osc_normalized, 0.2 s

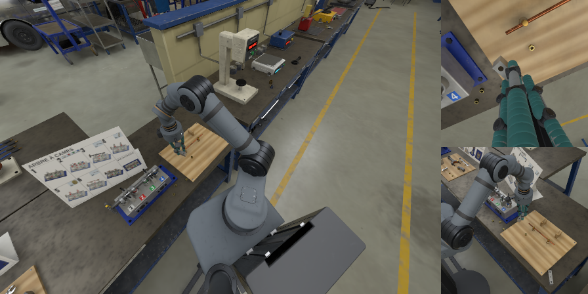R 535 79 139, 0 0 -100, 59 -80 0, 27. Base. Camera 2 131 846, 49 -30 -81, -52 -85 0

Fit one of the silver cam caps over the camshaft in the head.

[-0.070, 0.264, 0.083, -0.005, -0.003, -0.063, 0.73, 0.000, 0.000, 0.000]
